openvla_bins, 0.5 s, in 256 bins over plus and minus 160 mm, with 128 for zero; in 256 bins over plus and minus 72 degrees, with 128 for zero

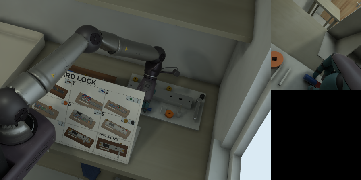R 48 75 1462, -9 68 73, -31 68 -67, 11, tips 15 28 124, 15 65 126, 7 44 74, -10 41 66, -21 39 60. Base. Camera 1938, 9 -68 -73

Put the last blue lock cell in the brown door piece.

128 128 128 128 128 128 7 128 132 128 129 123 128 128 128 128 128 128 128 128 128 128 128 128 128
